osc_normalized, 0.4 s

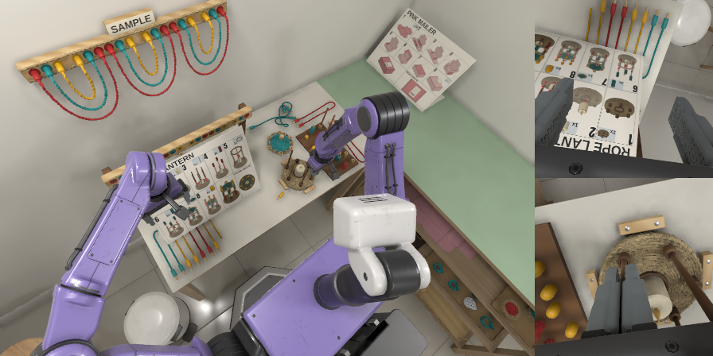R 362 -374 91, 0 -1 -100, 6 100 -1, 6. L 448 168 366, 0 0 -100, 0 100 0, 94. Base. Camera 121 182 1096, 30 -34 -89, -62 -78 9

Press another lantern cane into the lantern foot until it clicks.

[-0.002, 0.004, 0.087, 0.000, 0.000, 0.000, 1.00, 0.000, 0.000, 0.000, 0.000, 0.000, 0.000, -1.00, 0.000, 0.000, 0.000]
